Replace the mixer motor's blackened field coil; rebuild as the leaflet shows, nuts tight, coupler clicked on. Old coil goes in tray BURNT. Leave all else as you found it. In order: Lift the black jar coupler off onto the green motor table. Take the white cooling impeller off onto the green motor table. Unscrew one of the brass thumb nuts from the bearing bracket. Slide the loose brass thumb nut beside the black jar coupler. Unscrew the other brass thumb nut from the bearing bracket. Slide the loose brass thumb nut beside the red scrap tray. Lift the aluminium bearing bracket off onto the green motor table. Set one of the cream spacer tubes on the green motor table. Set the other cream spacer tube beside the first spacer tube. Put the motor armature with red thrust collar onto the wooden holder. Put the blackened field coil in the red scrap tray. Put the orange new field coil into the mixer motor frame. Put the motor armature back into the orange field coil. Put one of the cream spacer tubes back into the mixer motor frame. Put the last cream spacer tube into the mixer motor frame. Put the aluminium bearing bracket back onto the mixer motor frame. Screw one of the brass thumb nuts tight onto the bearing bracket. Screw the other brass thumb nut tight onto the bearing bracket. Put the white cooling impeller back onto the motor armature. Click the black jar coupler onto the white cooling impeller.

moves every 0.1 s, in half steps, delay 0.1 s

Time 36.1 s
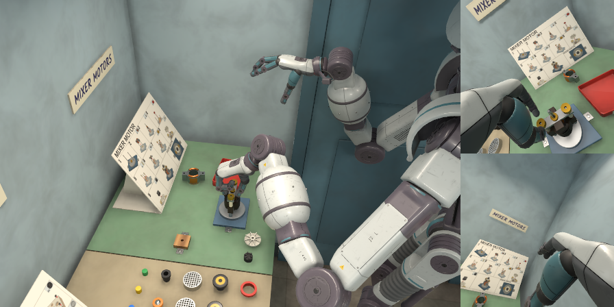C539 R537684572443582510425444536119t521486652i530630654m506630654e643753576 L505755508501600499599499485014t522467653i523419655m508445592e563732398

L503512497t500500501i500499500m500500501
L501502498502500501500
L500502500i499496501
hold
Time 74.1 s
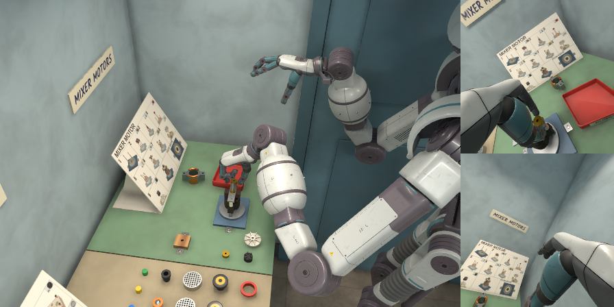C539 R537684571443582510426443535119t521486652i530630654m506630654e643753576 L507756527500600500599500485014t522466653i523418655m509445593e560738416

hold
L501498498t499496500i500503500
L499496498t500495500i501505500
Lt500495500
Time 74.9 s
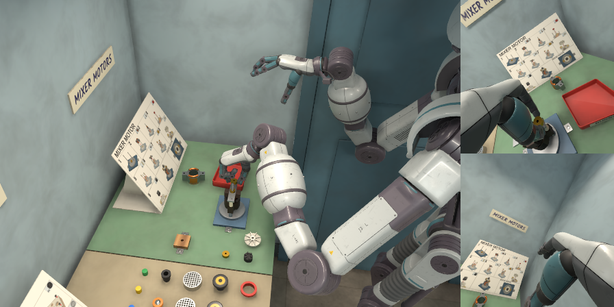C539 R537684572443582510425444536119t521486652i530630654m506630654e643753576 L507755527500600500599500485010t521464653i523422655m509445593e560738416

L500498500500492500500t502484496i502513497
L502496501500484500500m500500496
L502494501500480500500i502512496m500500496e498504520
L500494500500482500500i502513496m500500496
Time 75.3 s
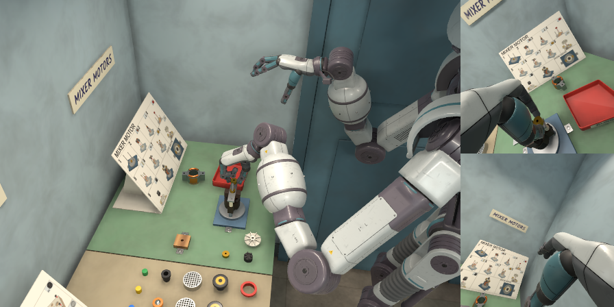C539 R537684572443582510425444536119t521486652i530630654m506630654e643753576 L507755527500600500600500492007t521461653i524423655m509446588e560739419

L500496500500488500500m500500496
Lm500500496
hold
Lm500500496
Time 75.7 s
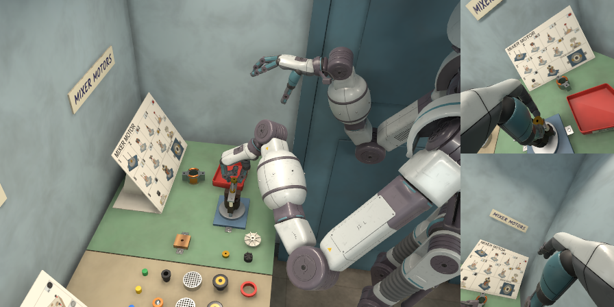C539 R537684572443582510425444536119t521486652i530630654m506630654e643753576 L508754527500600501600500499007t521462653i524423655m509446583e560739420

hold
L500494500
L501488502t503486496m500498498
L518490516500504500500
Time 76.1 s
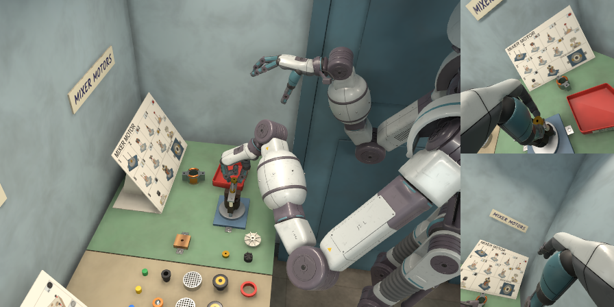C539 R537684572443582510425444536119t521486652i530630654m506630654e643753576 L507753527500600500600500499007t521462653i524423655m509446580e560739421

L540502528500506500500
L557528542498508499500
L563552548500508500500
L565570548500510500500e528530517
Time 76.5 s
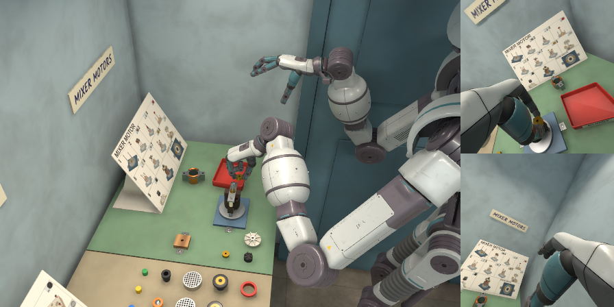C539 R537684571443582510425444536119t521486652i530630654m506630654e643753576 L516756533500600500600500495008t521461653i524423655m509444578e563743425

L562576545500510500500e530528513
L553580539500510500500e531526509
L546580534500508500500e533526508
L533572524500506500500e529520502
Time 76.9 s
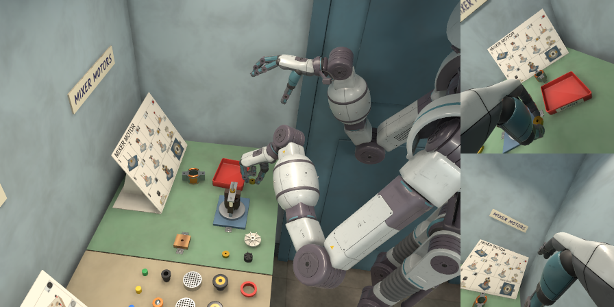C539 R537684572443582510426444536119t521486652i530630654m506630654e643753576 L528772542500600500599500488008t521461653i524423655m509444578e569748428

L521558514502506501500e522514496
L507544504e515508492
L502534501e510506493
L500518500
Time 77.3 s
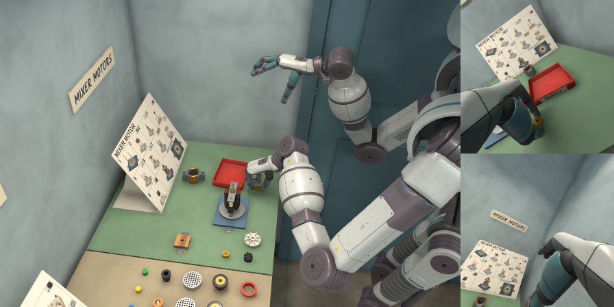C539 R537684572443582510425444536119t521486652i530630654m506630654e643753576 L532783545500600500599500485008t521461653i524423655m509444578e573750427

hold
hold
L500502500
Lt503490497i501509497
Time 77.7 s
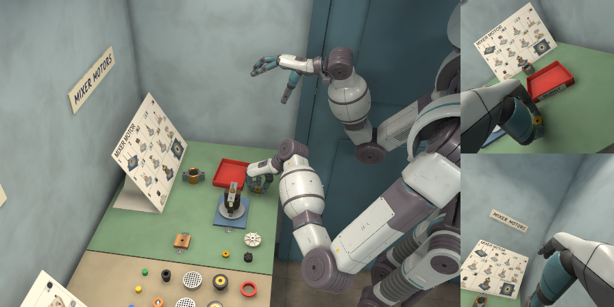C539 R537684572443582510425444536119t521486652i530630654m506630654e643753576 L531784545500600500599500485008t521461653i524423655m509444578e573750427

L500504500t501497499i500503499
Lt500501500i500499500
hold
Li500499500
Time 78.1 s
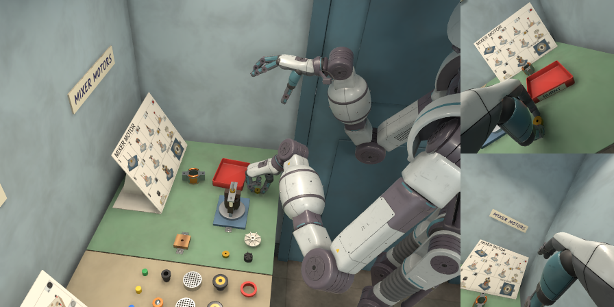C539 R537684572443582510425444536119t521486652i530630654m506630654e643753576 L532784545500600501599500485010t521463653i524422655m509444578e573750427

Lt500501500i500498500
L498502499t500503500i500496500
L498488499t500508500i499492500m500501504
L499468498t501513500i498487500m500502509
L492438493t501513500i498487500m500502509
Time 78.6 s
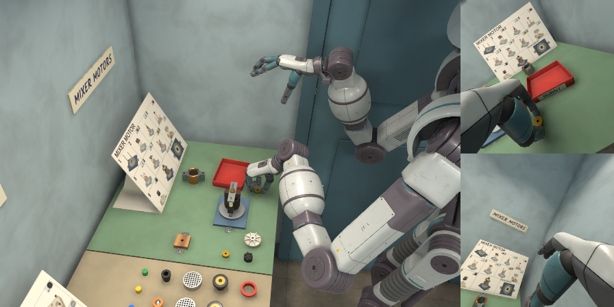C539 R537684572443582510425444536119t521486652i530630654m506630654e643753576 L531783545500600500599500485017t521468653i523416654m509445581e572750427

L484420483t500510500i498490500m500501509e469478499
L472410469t500509500i499491500e462470487
L459412455t500509500i500491500m500499504e461466476
L449416446e464462467
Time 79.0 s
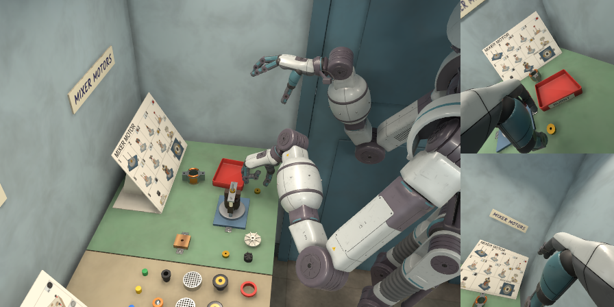C539 R537684572443581510426444536119t521486652i530630654m506630654e643753576 L527767540500600500599500485037t521481653i521402654m509446591e566745424

L445424440e466460461
L441430437e469460456
L440438434e472460452
L438446434e478460448
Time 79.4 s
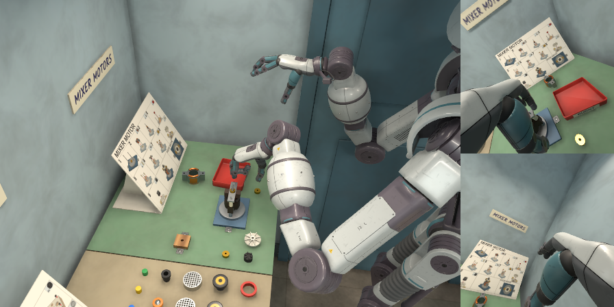C539 R537684572443582510425444536119t521486652i530630654m506630654e643753576 L516752528500600500599500485045t521486653i522397654m509445592e560737415

L441464437
L462506460
L484544483
L500560500
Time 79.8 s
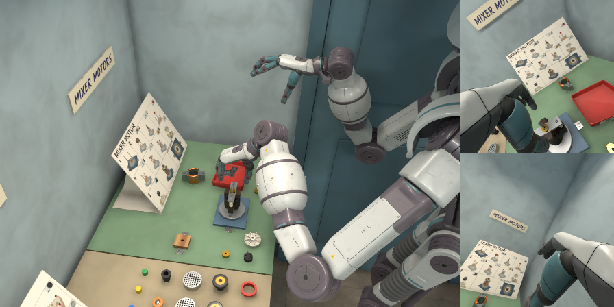C539 R537684571443582510425444535119t521486652i530630654m506630654e643753576 L506748517500600500599500485045t521486653i522397654m509445592e559733407

L501556502
L501546502
L500534500
L501518498
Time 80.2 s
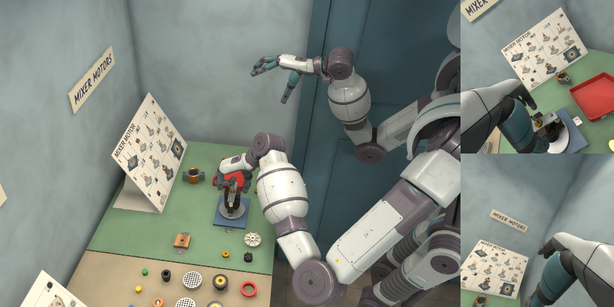C539 R537684572443582510425444536119t521486652i530630654m506630654e643753576 L506759518500600500599500485045t521486653i522397654m509445592e563736406

L500506500
hold
hold
hold
L501502498t500496500i500502500
